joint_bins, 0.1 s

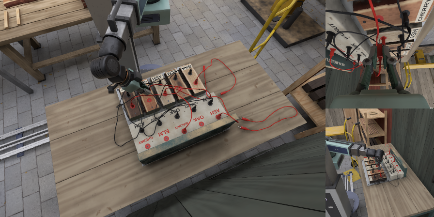R joints 108 88 55 55 29 -101 -113, -14 -527 974, 51 6 -86, -11 99 0, 11. Torso joints 696. Base. Camera 14 -905 1606, 5 41 -91, 99 -13 -1

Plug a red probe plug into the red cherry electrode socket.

130 123 130 130 132 129 126 0 128 128 128 128
